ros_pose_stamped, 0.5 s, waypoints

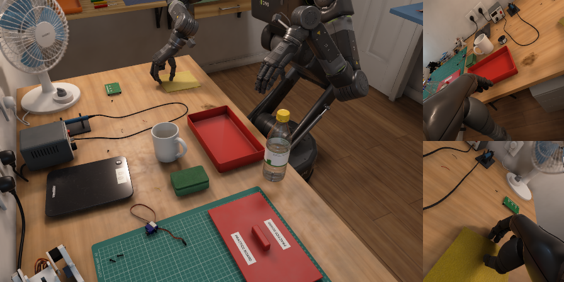R 556 -113 25, 1 -1 -100, 97 -25 1, 31, tips 15 24 124, 23 70 126, 6 70 126, -10 41 66, -22 39 60. L 374 283 125, 0 0 -100, -100 0 0, 96, tips 15 12 123, 21 -106 124, 4 -106 125, -13 -107 122, -28 -104 102. Base. Camera 1117 942 677, -46 -62 -64, -80 60 0
right_pose: {position: {x: 0.5556, y: -0.1132, z: 0.0248}, orientation: {x: 0.792, y: 0.611, z: 0.002, w: 0.005}}
right_gripper: {position: 0.0308}
right_thumb: {thumb_x: 0.0151, thumb_y: 0.0239, thumb_z: 0.1245}
right_index: {index_x: 0.0233, index_y: 0.0697, index_z: 0.1256}
right_middle: {middle_x: 0.0059, middle_y: 0.0697, middle_z: 0.1255}
right_ring: {ring_x: -0.0099, ring_y: 0.0406, ring_z: 0.0659}
right_little: {little_x: -0.0215, little_y: 0.0389, little_z: 0.0596}
left_pose: {position: {x: 0.3736, y: 0.2831, z: 0.1250}, orientation: {x: 0.707, y: -0.707, z: 0.000, w: 0.001}}
left_gripper: {position: 0.0960}
left_thumb: {thumb_x: 0.0150, thumb_y: 0.0120, thumb_z: 0.1231}
left_index: {index_x: 0.0211, index_y: -0.1057, index_z: 0.1242}
left_middle: {middle_x: 0.0040, middle_y: -0.1062, middle_z: 0.1253}
left_ring: {ring_x: -0.0126, ring_y: -0.1069, ring_z: 0.1215}
left_little: {little_x: -0.0282, little_y: -0.1044, little_z: 0.1022}
base: {forward: 0.0000, left: 0.0000, turn_left: 0.000}

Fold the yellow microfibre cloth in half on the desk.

right_pose: {position: {x: 0.5553, y: -0.1128, z: 0.0116}, orientation: {x: 0.792, y: 0.610, z: 0.004, w: 0.007}}
right_gripper: {position: 0.0276}
right_thumb: {thumb_x: 0.0148, thumb_y: 0.0272, thumb_z: 0.1243}
right_index: {index_x: 0.0233, index_y: 0.0667, index_z: 0.1256}
right_middle: {middle_x: 0.0069, middle_y: 0.0668, middle_z: 0.1254}
right_ring: {ring_x: -0.0100, ring_y: 0.0409, ring_z: 0.0660}
right_little: {little_x: -0.0211, little_y: 0.0389, little_z: 0.0595}
left_pose: {position: {x: 0.3728, y: 0.2833, z: 0.1253}, orientation: {x: 0.707, y: -0.707, z: 0.000, w: 0.000}}
